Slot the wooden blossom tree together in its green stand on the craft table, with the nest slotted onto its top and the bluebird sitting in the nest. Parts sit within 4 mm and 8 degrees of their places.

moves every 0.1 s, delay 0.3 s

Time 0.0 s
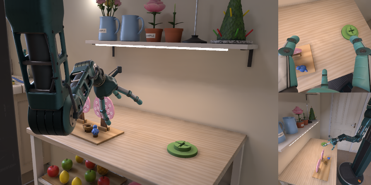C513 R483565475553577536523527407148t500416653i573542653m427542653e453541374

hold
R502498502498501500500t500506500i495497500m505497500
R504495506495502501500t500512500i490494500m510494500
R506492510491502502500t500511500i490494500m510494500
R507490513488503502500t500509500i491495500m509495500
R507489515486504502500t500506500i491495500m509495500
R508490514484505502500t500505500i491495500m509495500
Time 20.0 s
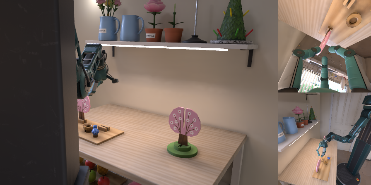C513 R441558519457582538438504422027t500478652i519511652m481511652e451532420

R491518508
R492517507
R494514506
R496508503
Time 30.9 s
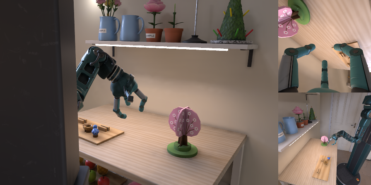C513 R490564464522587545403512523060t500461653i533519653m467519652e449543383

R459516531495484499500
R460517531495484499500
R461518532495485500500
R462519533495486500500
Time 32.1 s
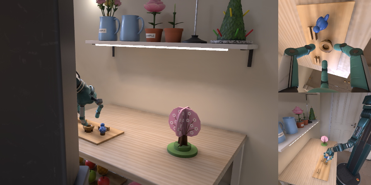C513 R443586499504595532409517463060t500461653i533519653m467519652e441537409

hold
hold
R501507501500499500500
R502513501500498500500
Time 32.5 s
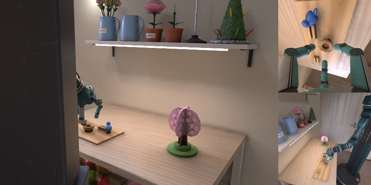C513 R443586499504595532409516462060t500461653i533519653m467519652e440537410

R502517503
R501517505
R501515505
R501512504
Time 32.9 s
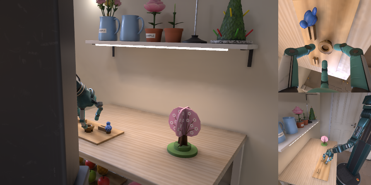C513 R443590500503595532410516461060t500461653i533519653m467519652e441537410

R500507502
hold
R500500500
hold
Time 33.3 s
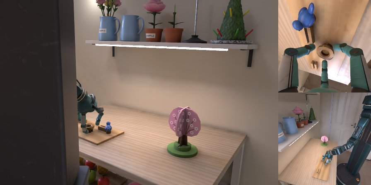C513 R444596502503595532410516460060t500461653i533519653m467519652e440536412

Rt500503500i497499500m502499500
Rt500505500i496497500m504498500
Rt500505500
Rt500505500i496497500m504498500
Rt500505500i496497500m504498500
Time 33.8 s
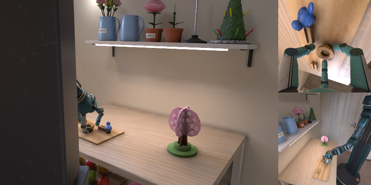C513 R444596502503595532410516460060t500462653i533519653m467519652e440536412

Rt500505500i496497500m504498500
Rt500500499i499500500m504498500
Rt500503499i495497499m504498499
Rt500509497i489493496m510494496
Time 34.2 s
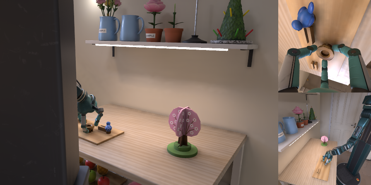C513 R444596502503595532410516460048t500468653i528516653m472516652e440536412

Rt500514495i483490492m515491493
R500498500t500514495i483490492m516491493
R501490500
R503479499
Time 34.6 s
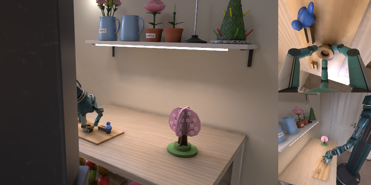C513 R444596502503595532410516460045t500469652i527515653m473515652e440536412

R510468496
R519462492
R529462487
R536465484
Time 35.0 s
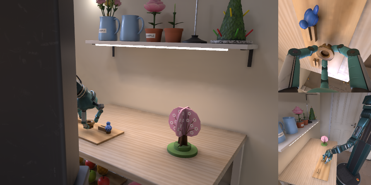C513 R445590502503595532410516460044t500470652i526515652m474515652e441536412

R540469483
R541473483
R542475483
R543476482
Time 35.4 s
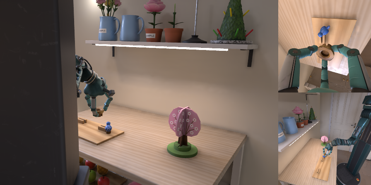C513 R458574496503595532410516460044t500470652i526515652m474515652e445538407

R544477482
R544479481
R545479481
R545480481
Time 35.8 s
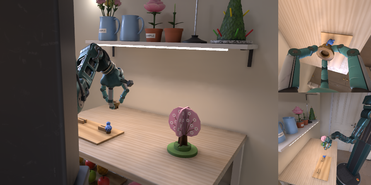C513 R476563489503595532410516460044t500470652i526515652m474515652e450539404

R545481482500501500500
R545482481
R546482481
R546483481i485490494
